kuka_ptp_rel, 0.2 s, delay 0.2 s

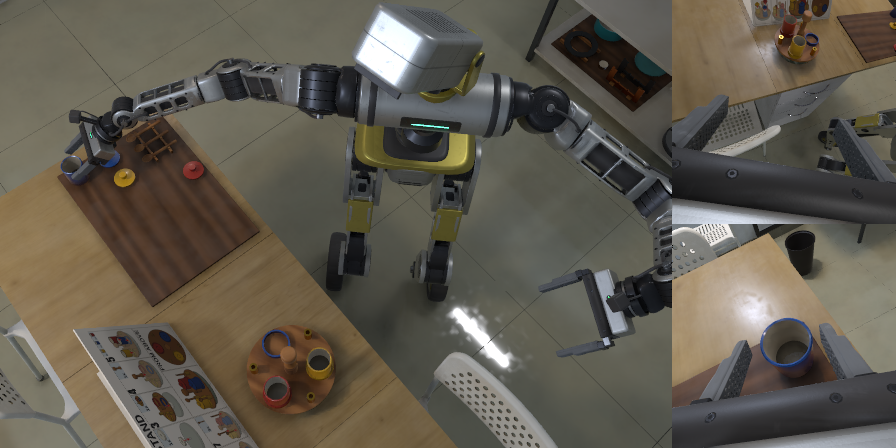R joints -40 42 63 55 -107 27 -20, 79 -849 77, 39 -70 -60, -88 -48 -1, 72. L joints 59 60 -31 93 -66 89 -43, 467 248 380, 16 -75 -65, -97 -24 4, 110. Torso joints 432. Base. Camera 864 -127 1511, -43 -3 -90, -10 99 2

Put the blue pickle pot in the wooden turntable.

R: PTP_REL {A1 1.51, A2 0.52, A3 -0.13, A4 -2.13, A5 1.63, A6 -0.11, A7 -2.68}
